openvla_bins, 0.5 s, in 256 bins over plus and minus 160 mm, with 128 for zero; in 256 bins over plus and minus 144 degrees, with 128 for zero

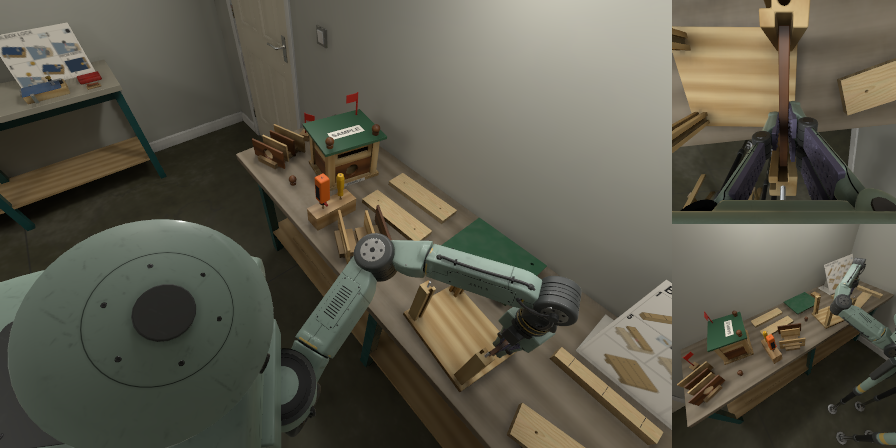R 410 300 768, 0 64 77, 48 67 -56, 9. Base. Camera 957, 0 -65 -76

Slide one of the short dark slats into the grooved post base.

128 161 167 128 128 128 15 128 128 128
